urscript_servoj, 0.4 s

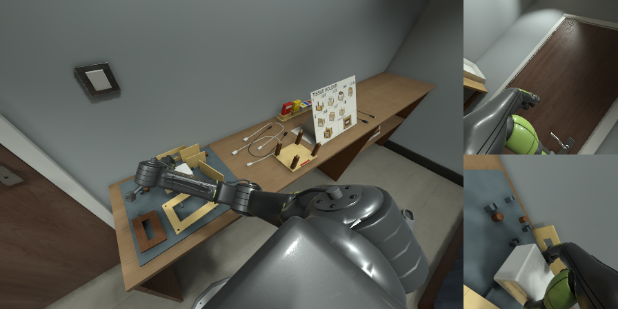R joints 38 8 -43 87 -12 -96 27, 555 -142 82, -2 -47 -88, 100 -4 0, 69, tips 16 5 124, 23 89 125, 6 89 125, -10 42 57, -22 41 51. L joints -48 11 74 143 108 -25 32, 255 438 387, 90 -44 0, -42 -85 -33, 96, tips 15 12 123, 21 -106 124, 4 -106 125, -13 -107 122, -28 -104 102. Torso joints 421. Base. Head -40 45. Camera 82 -51 632, 54 -45 -71, -64 -77 0
servoj([0.6684, 0.1432, -0.7524, 1.5138, -0.2135, -1.6837, 0.4730]) # right
rq_move(73) # right
set_thumb([0.016, 0.005, 0.124]) # right
set_index([0.023, 0.089, 0.125]) # right
set_middle([0.006, 0.089, 0.125]) # right
set_ring([-0.010, 0.042, 0.057]) # right
set_little([-0.022, 0.041, 0.051]) # right
servoj([-0.8332, 0.1967, 1.2963, 2.4947, 1.8794, -0.4323, 0.5595]) # left
rq_move(0) # left
set_thumb([0.015, 0.012, 0.123]) # left
set_index([0.021, -0.106, 0.124]) # left
set_middle([0.004, -0.106, 0.125]) # left
set_ring([-0.013, -0.107, 0.122]) # left
set_little([-0.028, -0.104, 0.102]) # left
set_torso([0.421])
set_base([0.000, 0.000, 0.0000])
set_head([-0.6989, 0.7918])

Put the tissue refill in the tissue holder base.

servoj([0.7222, 0.1424, -0.7204, 1.5890, -0.1897, -1.7885, 0.4093]) # right
rq_move(113) # right
set_thumb([0.015, 0.013, 0.124]) # right
set_index([0.024, 0.086, 0.125]) # right
set_middle([0.006, 0.085, 0.125]) # right
set_ring([-0.011, 0.043, 0.056]) # right
set_little([-0.021, 0.041, 0.051]) # right
set_head([-0.6973, 0.7916])
